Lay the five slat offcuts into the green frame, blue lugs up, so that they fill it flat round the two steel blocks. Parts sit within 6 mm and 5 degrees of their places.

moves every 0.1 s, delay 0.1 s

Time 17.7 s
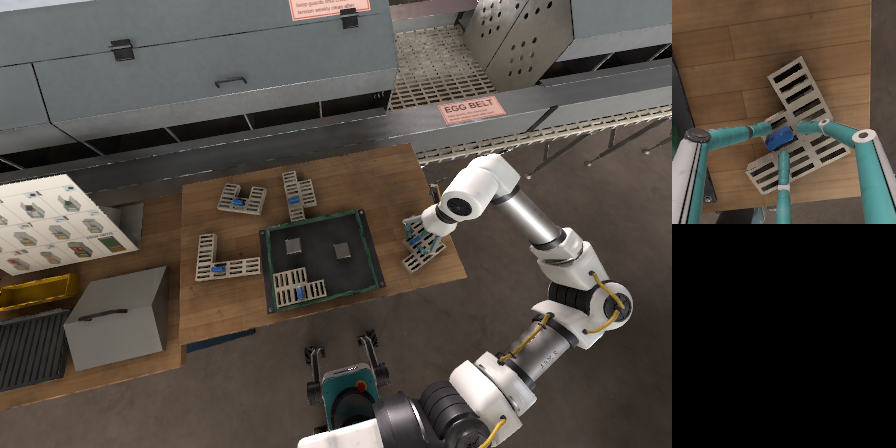C569 R565670303500600500591500458037t500475700i522512700m478512700e634625255

hold
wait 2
Rt500505501i493496500m506497501
hold
Rt500506501i493496500m507496500
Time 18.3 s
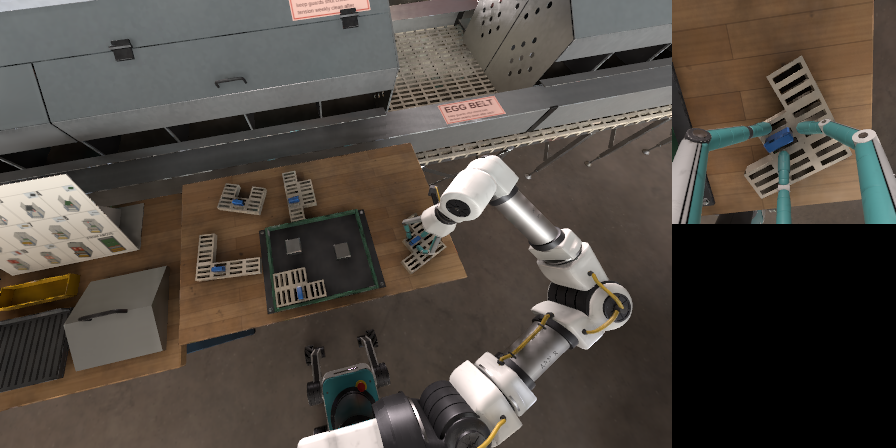C569 R565671304500600500591500458035t500477700i520512700m479512700e635626254

Rt500508500m508495499
Rt500508499m508495499
Rt500508499
Rt500510498i498499499m507496498
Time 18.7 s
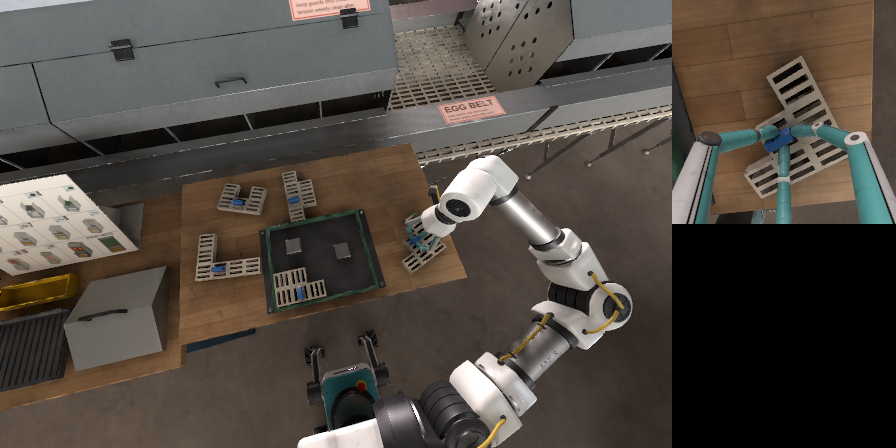C569 R565671304500600500591500458017t500485701i514508700m488507701e635626254

Rt500511497i497498498m510494496
Rt500513496i496497498m510492496
Rt500513496i495495498m509490496
Rt500513496i494494498m508488496
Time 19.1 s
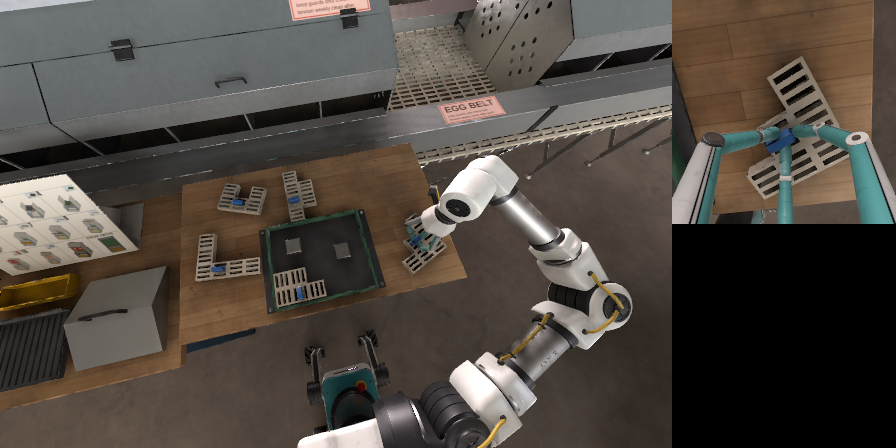C569 R565671304500600500591500458015t500489700i514509700m490509701e634626254

Ri493493498m507486496
hold
hold
R499495499
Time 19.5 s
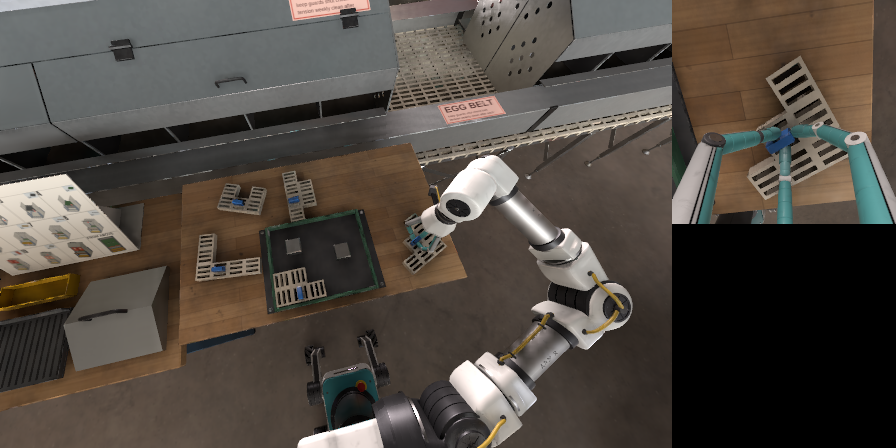C569 R565671304500600500591500458015t500489701i514508700m489508701e634626254

R499490499
R499482499
R499477498
R499474498
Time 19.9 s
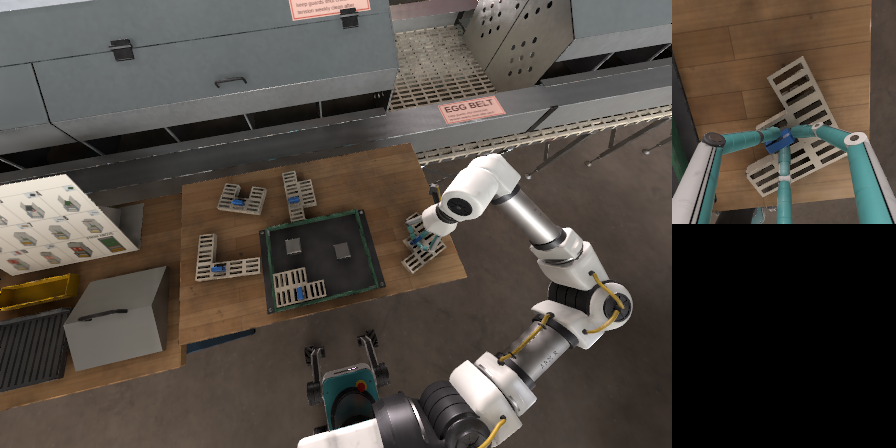C569 R565669303500600500591500458015t500489701i513508700m489507701e634625255

R499474499
R499481499
hold
hold
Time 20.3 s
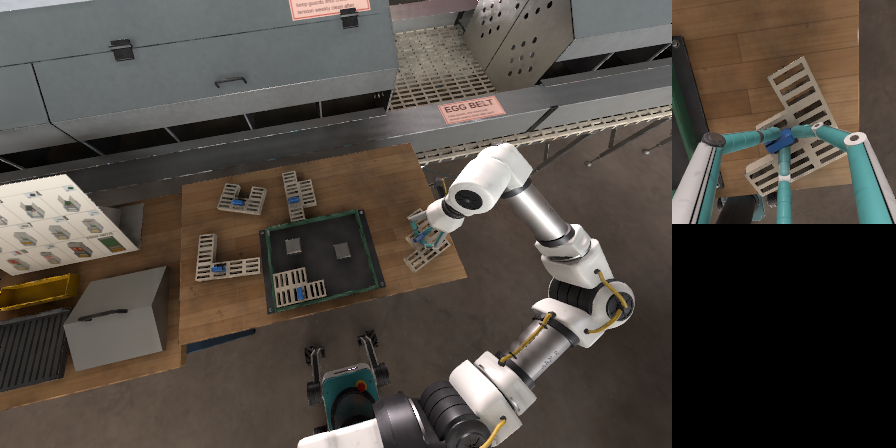C569 R565661304499600500591500458015t500489701i513508700m488507701e633622256

hold
R494488498500505499500
R487479496500510499500e490487508
R474475495499520498500e481481516
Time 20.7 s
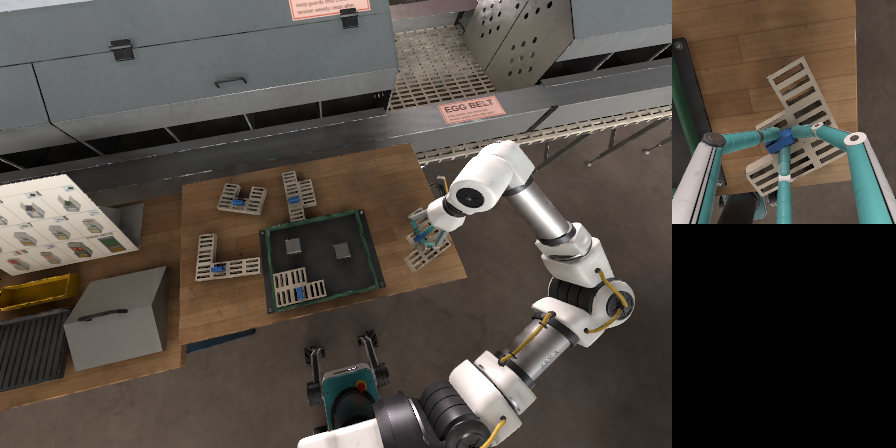C569 R565659303500600500590500455015t500489701i513508700m488507701e632622256

R463479493497528497500e475475517
R454486493496535497500e470472519
R451492492495538496500e469475520
R450496491496539497500e469480519
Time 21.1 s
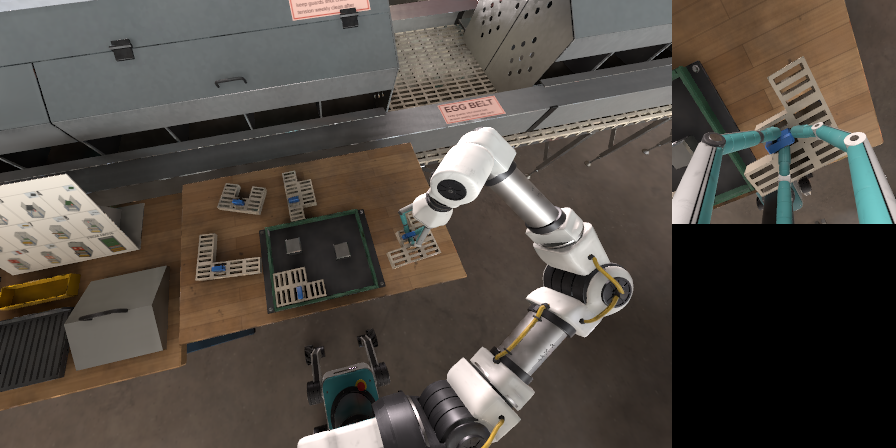C569 R553654302502600496571496430015t500489701i513508700m488507701e624614262

R450499491497540498500e471484517
R450499491499540500500
R450498489500540500500
R450497489500540500500
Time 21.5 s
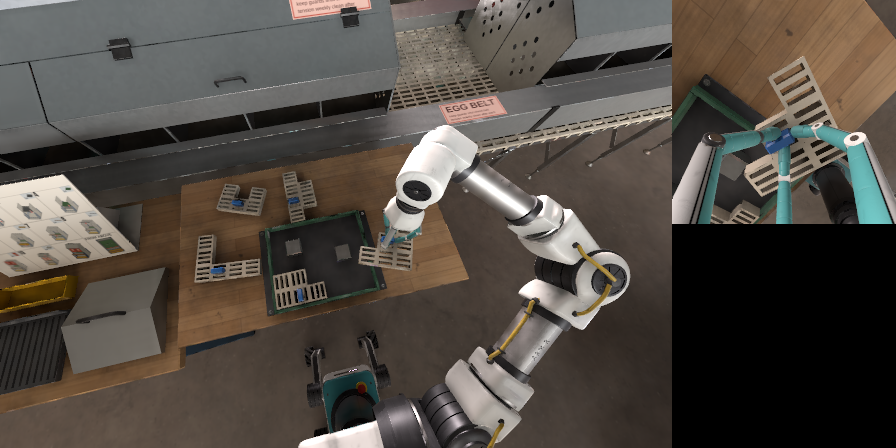C569 R537652297501600492533492406015t500489701i513508700m488507701e614605266

R450499489500540500500
R450499489500540500500
R449499489500540501500
R449498489500540501500
